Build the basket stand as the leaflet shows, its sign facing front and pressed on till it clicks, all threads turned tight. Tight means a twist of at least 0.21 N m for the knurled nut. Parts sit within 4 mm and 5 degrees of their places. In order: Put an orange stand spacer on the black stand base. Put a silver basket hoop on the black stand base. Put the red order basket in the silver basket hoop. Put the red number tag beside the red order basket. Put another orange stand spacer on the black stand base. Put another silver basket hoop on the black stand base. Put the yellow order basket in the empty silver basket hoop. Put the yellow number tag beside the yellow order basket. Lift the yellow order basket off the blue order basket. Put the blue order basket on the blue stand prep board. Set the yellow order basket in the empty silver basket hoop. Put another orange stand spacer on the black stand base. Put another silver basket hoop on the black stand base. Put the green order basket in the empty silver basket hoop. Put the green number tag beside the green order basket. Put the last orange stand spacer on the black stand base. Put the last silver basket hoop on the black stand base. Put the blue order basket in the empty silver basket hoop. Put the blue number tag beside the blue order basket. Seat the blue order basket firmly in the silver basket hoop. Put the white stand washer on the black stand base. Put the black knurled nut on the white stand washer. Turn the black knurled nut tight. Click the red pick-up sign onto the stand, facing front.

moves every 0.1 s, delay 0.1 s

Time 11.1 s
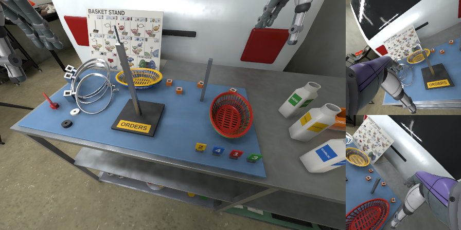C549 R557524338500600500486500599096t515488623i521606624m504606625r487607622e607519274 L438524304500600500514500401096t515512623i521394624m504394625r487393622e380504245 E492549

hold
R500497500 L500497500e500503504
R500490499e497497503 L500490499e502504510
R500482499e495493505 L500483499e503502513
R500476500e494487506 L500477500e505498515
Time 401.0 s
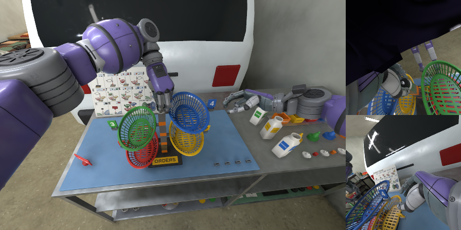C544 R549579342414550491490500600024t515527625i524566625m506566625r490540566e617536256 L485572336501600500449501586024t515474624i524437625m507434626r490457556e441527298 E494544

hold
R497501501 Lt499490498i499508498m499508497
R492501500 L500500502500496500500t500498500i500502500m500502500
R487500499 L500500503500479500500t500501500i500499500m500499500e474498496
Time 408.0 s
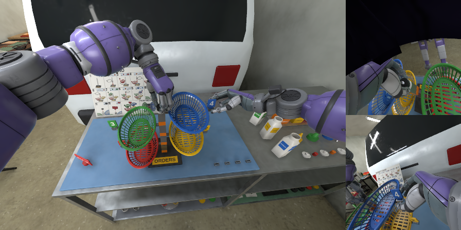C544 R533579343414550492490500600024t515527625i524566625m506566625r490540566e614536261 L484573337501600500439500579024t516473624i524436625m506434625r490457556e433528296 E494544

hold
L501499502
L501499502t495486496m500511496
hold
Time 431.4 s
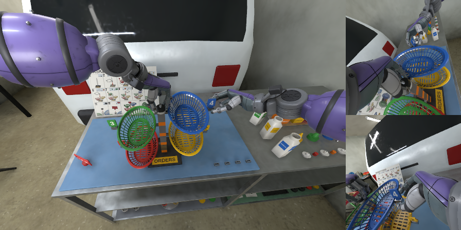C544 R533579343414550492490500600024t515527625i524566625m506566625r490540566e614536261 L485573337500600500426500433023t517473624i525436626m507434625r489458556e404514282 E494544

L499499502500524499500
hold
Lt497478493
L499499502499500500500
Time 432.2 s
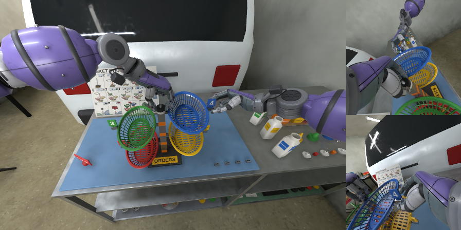C544 R533579343414550492490500600024t515527625i524566625m506566625r490540566e614536261 L485573337500600500405500470023t517474624i525436626m507435625r490457555e404525285 E494544

L499500502499543500500
L499500502499544500500
L499500501499544500500e543502518
L499499501500541500500t495479493
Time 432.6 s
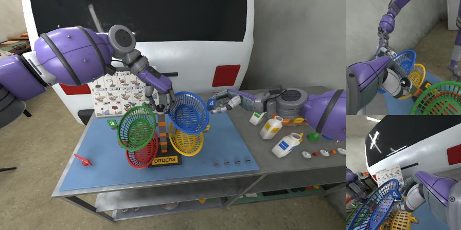C544 R533579343414550492490500600024t515527625i524566625m506566625r490540566e614536261 L485573337500600500404500528023t517473624i525435626m506434625r490457555e416531291 E494544

Rt501501499 L499499501500526500500
L499499501499510501500
L499499501499502501500t493479493
hold
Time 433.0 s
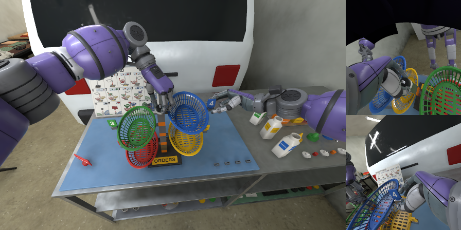C544 R533579343414550492490500600025t515526624i524566625m506566625r490540566e614536261 L485573337501600500422500563024t518473624i525435626m506434625r490457555e428530295 E494544

L499499501500503501500
L499499501500513501500
Rt500502500 L499500501500523501500
L499499502499528501500
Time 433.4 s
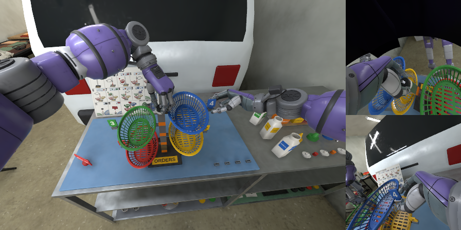C544 R533579343414550492490500600024t515527624i524566625m506566625r490540566e614536261 L485573337500600501427500569023t517473624i525435626m506434625r490457555e431530296 E494544

L499499502499527501500
Rt500502500 L500499501500518501500t493480493m500512495
hold
hold
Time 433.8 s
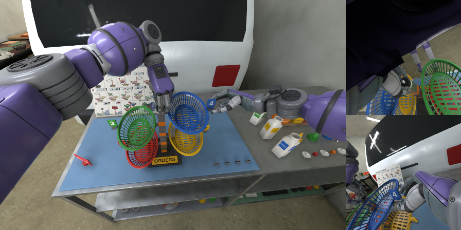C544 R533579343414550492490500600024t515527624i524566625m506566625r490540566e614536261 L485573337500600500455500589024t517473624i525435626m506434625r490457555e443529298 E494544

hold
R500501499 Lt495485496i498511497m500509497
R502501497 Lt498495499i499504499m500503499
R509500498 Lt500501500i500499500m500499500
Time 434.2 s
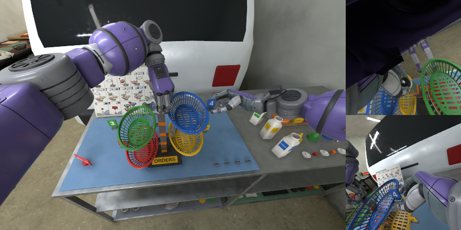C544 R533579342414550492490500600024t515527624i524566625m506566625r490540566e614536261 L485573337500600500456500590024t517473624i525435626m506434625r490457555e444529298 E494544

R517500499 Lt500501500i500499500m500499500
R524500500t500499500 Lt500502500i500499500m500498500
R529500502 L499500500t500503500i500499500m500498500
R525500503 Lt499506500i500494499m500495500r500501502
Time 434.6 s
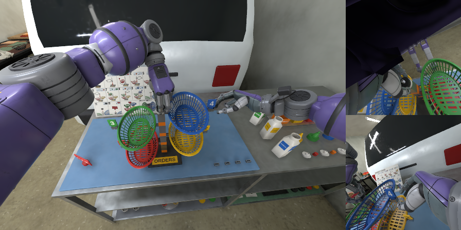C544 R540579342414550492490500600023t515528624i524566625m506566625r490540566e616536257 L485573337500600500456500590028t517474624i525432627m506432626r490457555e444529298 E494544

R518500502 Lt499508500i499489498m500490499r500501505
R509500501 Lt499506500i499492499m500492500r500501505
R502500500 Lt499504500i499496500m500497500r500501505
Li499501500r500501505
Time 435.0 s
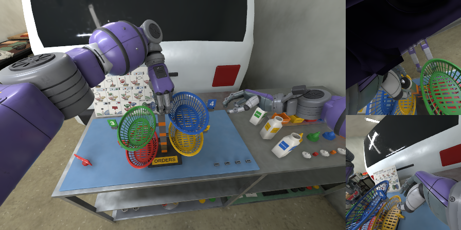C544 R549579342414550492490500600024t515527624i524566625m506566625r490540566e617536255 L484573337500600500456500590044t516481624i524423625m506423625r490458559e444529298 E494544

Lr500501505
Lt499500500i500501500r500501504
hold
hold
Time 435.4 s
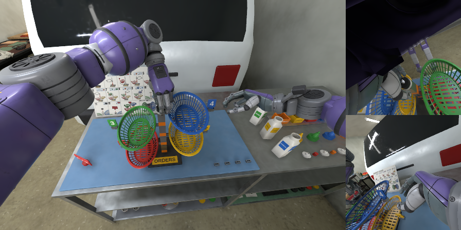C544 R549579342414550492490500600024t515527624i524566625m506566625r490540566e617536255 L484573337500600500456500590045t516483624i523424625m506424625r490459565e444529298 E494544

L501499499
hold
L500500500
hold
hold
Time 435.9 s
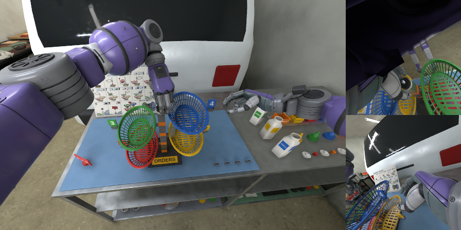C544 R549579342414550492490500600024t515527624i524566625m506566625r490540566e617536255 L485573337500600500456500590044t515483624i524424625m506424625r490460566e444529298 E494544

R497500500 Lt500499500i500501500m500501500
R492500499 L500500500500497500500t500493499i500504499m500504499r500500499
R486500498 L500500500500480500500t500498500i500502500m500502500r501500500e473500498
R482500498 L499500500500462500500t500495500i500503500m500503500
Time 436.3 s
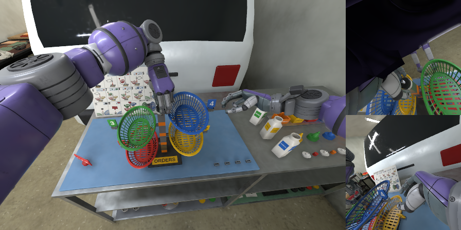C544 R546579342414550492490500600024t515527624i524566625m506566625r490540566e616536256 L485573337500600500452500587039t515480624i524426625m506426625r490460566e443529297 E494544

R480500498 L498500500500453499500t501488498i499506499m500506498r500500498
R480500498 L499499500500451499500t500498500i500501500m500501500r499500500e444502484
R482500498 L500499500500450499500t500504501m500499501r500500501
R484499499 L500499500500452499500t500508501i500497501
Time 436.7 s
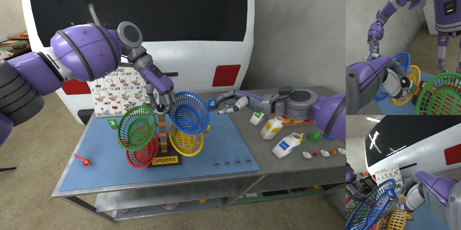C544 R538579341414550492490500600024t515527624i524566625m506566625r490540566e616537257 L485573337499600500406499535030t515474623i523429625m506429624r490460565e422530293 E494544

R489501501 L500500499500452499500t500505501e463488480
R494500504 L500499500501451499500t500501500m500499500
R497500504 L500499500501455499500
L500500499500459499500
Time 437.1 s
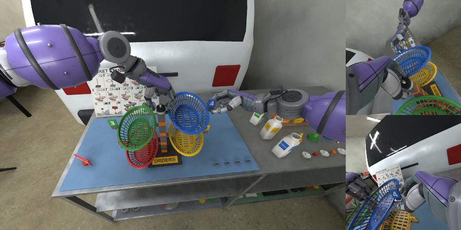C544 R533579342414550491490500599024t515527624i524566625m506566625r490540566e615537260 L485573337499600500407499464039t515480624i523427626m506427626r490460566e406525285 E494544

R501500502 L500499500501471499500e495481494
L500499500501487499500
L500500500
hold
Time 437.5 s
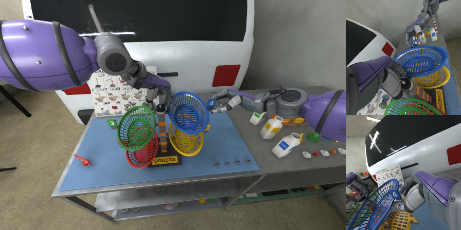C544 R533579343414550492490500599025t515526625i524566625m506566625r490540566e614537261 L485572337500600500424500435039t515480624i523427626m506426626r490460566e403518282 E494544

R500500500t499502500 Lt500499500i500501500m500501500
Lt500495500i500505500m500506500
hold
Rt500502499 Lt500495500i500505500m500506500
Rt500503499 Lt500496500i500506500m500506500
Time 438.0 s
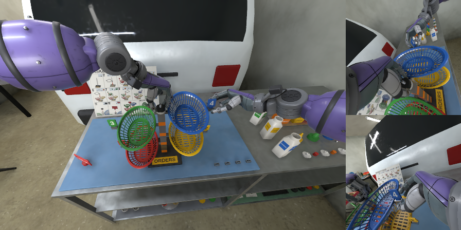C544 R533579342414550492490500600025t515526625i524566625m506566625r490540566e614537261 L485572337500600500424500435030t515476624i523431626m506432626r490460566e403518282 E494544

Lt500501500i500506500m500506500
Lt500499500i500501500m500501500
Lt501488497i499505498m500505497r500500498
Lt502476493i499510496m500509495r500500497
Lt503470490i498514495m500513494
Lt503472491r500500497
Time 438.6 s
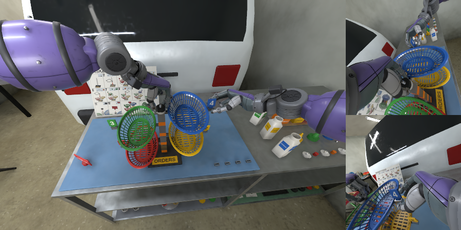C544 R533579342414550492490500600024t515527624i524566625m506566625r490540566e614537261 L485572337500600500424500435025t515474624i523434625m506435625r490460565e403518282 E494544

L500500500500510500500i498514496m499513495r500500497
L501500500500527500500e502520504
L500500500500539500500t502473490r500500497
L500500500500546500500
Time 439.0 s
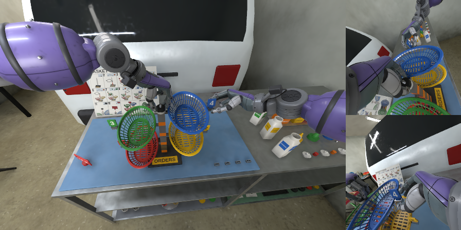C544 R533579342414550492490500600024t515527624i524566625m506566625r490540566e614537261 L484573337500600500417500444024t517473624i523433625m506436625r490460562e403522283 E494544

L501500499499550500500t495474490i498516495r500500497
L501500498499552500500
L501500497500546500500t489475491i499518495m501509496r500499498
L500500496500526500500
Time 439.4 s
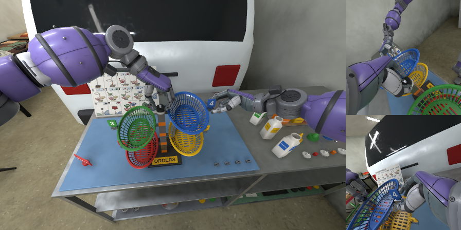C544 R533579343414550492490500600024t515527624i524566625m506566625r490540566e614537261 L485573338500600500402500519021t525471624i522432626m504438625r490460558e414531290 E494544

Rt499503500 L500500496500510501500t487475491r499499499
L499500497
Lt487474490i498516495r499499499
hold
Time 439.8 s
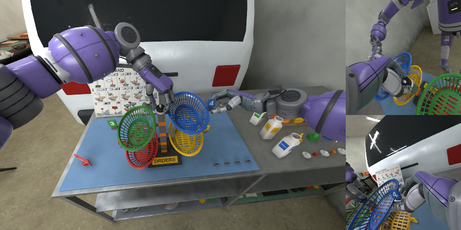C544 R533579343414550492490500600024t515527625i524566625m506566625r490540566e614537261 L485573337501600500409501541022t522472624i524433626m505438625r490459557e420532292 E494544

Rt500503499 L499500498499507501500t487474490r500499499
L499500498500524501500
L499500498500534501500t486474490
L499500498500524501500
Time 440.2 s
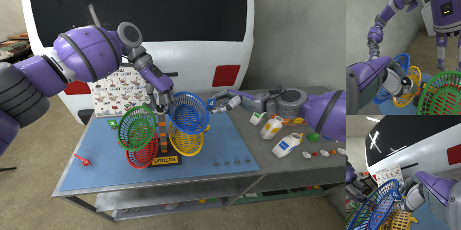C544 R533579343414550492490500600024t515527624i524566625m506566625r490540566e614537261 L485573337501600500415501553022t521472624i523432626m504437625r489457556e425532294 E494544

hold
L498500497
Lt496476490
hold
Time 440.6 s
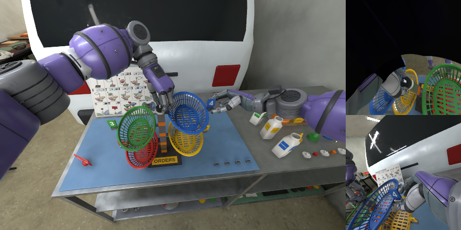C544 R533579343414550492490500600024t515527624i524566625m506566625r490540566e614537261 L485573337502600500428501569021t511471624i523433626m505438625r489457556e431531296 E494544

Lt507482494i499516495
hold
Lt505488497i499511497m501504498
Lt500497499i499502500m500501500
Lt499500499i499499500m500499500
Lt499501499i499498500m500498500
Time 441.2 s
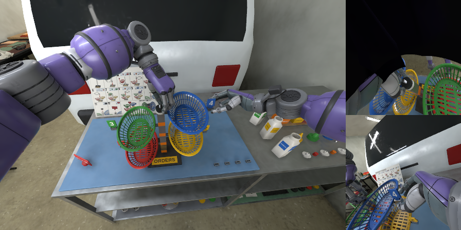C544 R533579343414550492490500600023t515528624i524566625m506566625r490540566e614537261 L485573337502600500428501570017t505469622i524434626m505440624r489457556e431532296 E494544

Lt500501500i500498500m500497500
Lt500501500i500497500m500497500
Lt503507501i500494500m500490500r500501502
Rt501501500 Lt508512502i500492500m501486500r500501505
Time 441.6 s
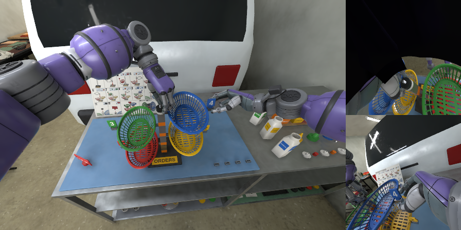C544 R533579343414550492490500600023t514528624i524566625m506566625r490540566e614537261 L485573337501600500428501570023t503471622i523431626m505436625r489457556e431531296 E494544

Lt512513502i500495499m501486500
L499500501500500501500t508507502i500498500m501494501r500501506
Rt501500500 L500500501t504501501m501500501r500501505
Lr501501505
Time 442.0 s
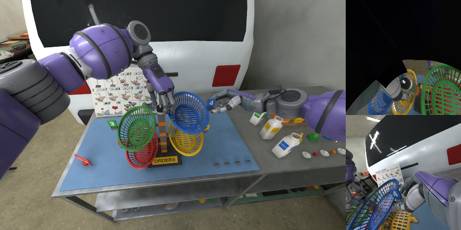C544 R533579343414550492490500600023t515528624i524566625m506566625r490540566e614537261 L485573337501600500429500570045t514483624i523425625m506422625r490459562e431531296 E494544

L500500500500494500500e492497499
L500500500500477500500
L499500500500461501500
L498499500500455500500t501500500e453499482
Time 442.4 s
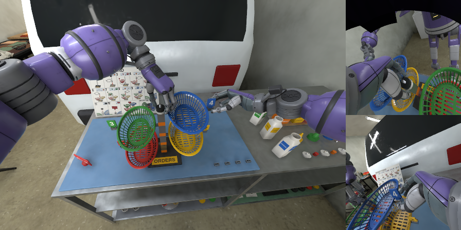C544 R533579342414550492490500600023t516528624i524566625m506566625r490540566e614537261 L485573337500600500419500558042t514482624i523425626m507425625r490460566e426531295 E494544

Rt499500500 L499500500500454499500
L500500500500454499500
L501500499501458499500e471487483
Rt500499500 L501499497501477499500
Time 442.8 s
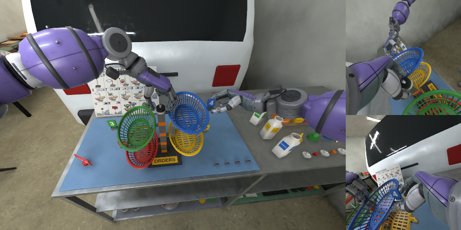C544 R533579343414550492490500600023t515528624i524566625m506566625r490540566e614537261 L485573337499600500401499485042t515481624i523425626m507425625r491460566e409529287 E494544

L500500496
hold
L500500500
hold
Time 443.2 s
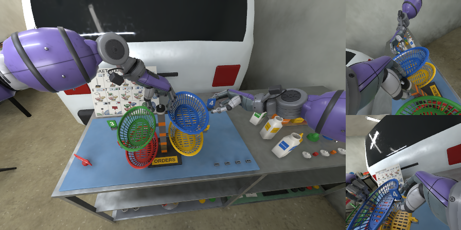C544 R533579343414550492490500600024t515527624i524566625m506566625r490540566e614537261 L485573336500600500404500473042t515481624i523425626m507425625r491460566e404527285 E494544

hold
Lt500496500i500505500m500504500
Lt500495500i500506500m500505500
Lt500495500i500506500m500506500
Lt500495500i500506500m500506500
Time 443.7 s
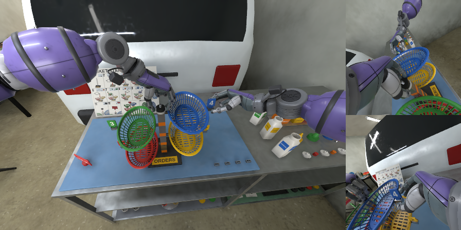C544 R533579343414550492490500600024t515527624i524566625m506566625r490540566e614537261 L485573336500600500404500473034t515478625i523429626m507428626r491460566e404527285 E494544

Lt500496500i500506500m500506500
Lt500496500i500506500m500506500
Lt500499499i500502499m500502499
Lt501486497i499507498m499507497r500500499
Lt502475492i499512496m499512495r500500497
Lt503468489i498516495m499515494
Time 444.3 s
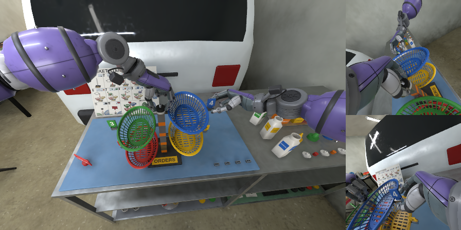C544 R533579343414550492490500600024t515527624i524566625m506566625r490540566e614537261 L485573336500600500404500473026t515475624i523435626m507433626r491460566e404527285 E494544

L500500500500505500500t502475492i498512496m500513495r500500497
L500500500500523500500t501479494i498511497m500512496r500500497
L500500500500539500500
L500500500499546500500t498477492i499513496m500513495r499500497e535508519
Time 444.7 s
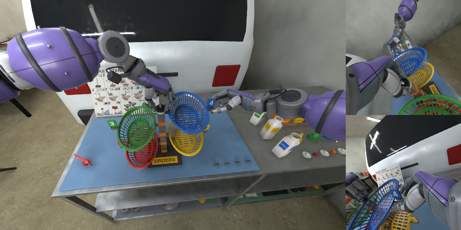C544 R533579343414550492490500600024t515527624i524566625m506566625r490540566e614537261 L485573336500600500401500487023t518473624i523435625m506434625r491460562e406529286 E494544

L501500498499541500500t495474491i498516495m500513495r499500497
Rt500501500 L500500498500524500500t492471489i498517494m500514494
Lt491471489r500499497
Lt490471488i498513495
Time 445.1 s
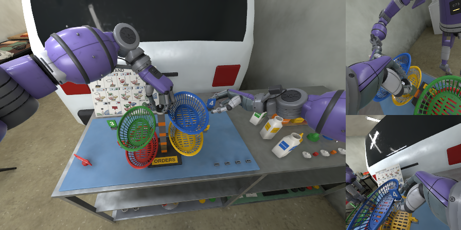C544 R533579343414550492490500600024t515527624i524566625m506566625r490540566e614537261 L485573336501600500408501540020t524471624i523438625m506436625r490459559e419531292 E494544

Lt489472488
L500500500500507500500t488472488r500499499
L500500500500524500500
L500500500500534501500t486473489i499514495r500498499
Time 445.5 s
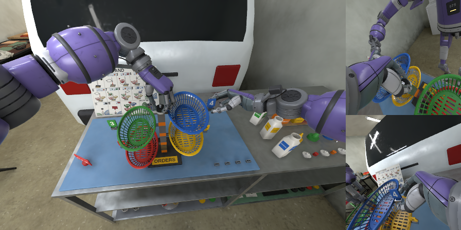C544 R533579343414550492490500600024t515527624i524566625m506566625r490540566e614537261 L485573336501600500410501543020t524471624i523437625m505435625r490458556e420531293 E494544

L501499501500523500500
Lt484476489i499511496m500515493
hold
L503499502t482476489i498509497
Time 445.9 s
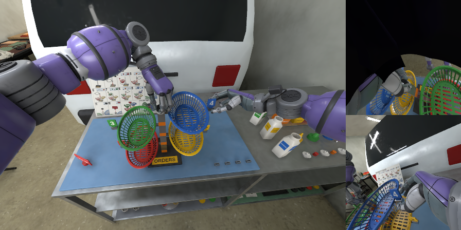C544 R533579343414550492490500600024t515527624i524566625m506566625r490540566e615537261 L484573335501600499428501569015t524468623i524440624m506435625r490456555e430531296 E494544

L503499502501506501500
L503499502501524501500e530492506
L503499503501534500500
L505499503501523500500t484479490i499505498
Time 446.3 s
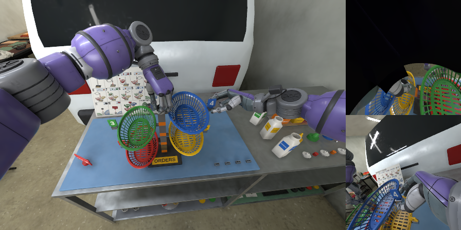C544 R533579343414550492490500600024t515527624i524566625m506566625r490540566e615537261 L484573335500600499439500579012t522466623i523443623m506435625r490456555e435530297 E494544

L504500503500508500500t486479491i500503500m499520492
Lt500479491i499505498m499517494
L503501502
hold
